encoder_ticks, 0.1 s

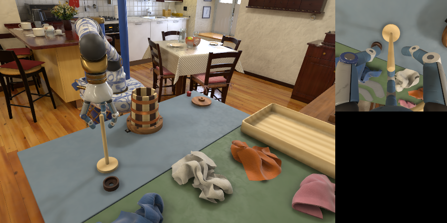R joints 48 48 37 54 -27 86 -106, 561 -302 203, 0 0 -100, 4 100 0, 48, tips 0 -32 147, 27 16 147, -28 16 147. Torso joints 483. Base. Camera 1168 -542 598, -65 58 -49, 64 76 4
2589,2594,2473,2658,1742,3022,840,48,0,-32,147,27,16,147,-28,16,147,483,0,0,2048

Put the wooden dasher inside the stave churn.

2590,2593,2473,2658,1742,3022,839,34,0,-15,147,18,11,149,-19,11,149,483,0,0,2048
